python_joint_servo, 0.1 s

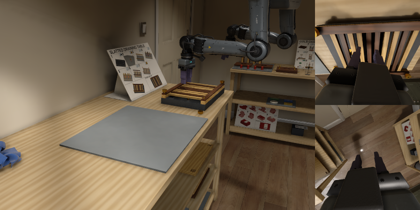R joints -14 8 10 114 -5 -83 3, 408 -378 143, 29 -20 -94, -10 -98 18, 40. L joints -13 -2 6 111 -6 -97 -4, 352 267 99, 0 0 -100, -8 -100 0, 40. Torso joints 669. Base. Camera -403 1560 469, 56 -76 -32, -80 -59 0
right.servo_j([-0.244, 0.141, 0.176, 1.991, -0.079, -1.449, 0.048])
right.gripper.move(0.040)
left.servo_j([-0.234, -0.034, 0.097, 1.929, -0.111, -1.693, -0.071])
left.gripper.move(0.040)
torso.move(0.669)
base.move(0.000, 0.000, 0.000)

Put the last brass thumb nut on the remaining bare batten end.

right.servo_j([-0.247, 0.141, 0.173, 1.992, -0.078, -1.449, 0.050])
left.servo_j([-0.237, -0.033, 0.098, 1.931, -0.111, -1.693, -0.071])
base.move(-0.001, 0.001, 0.004)
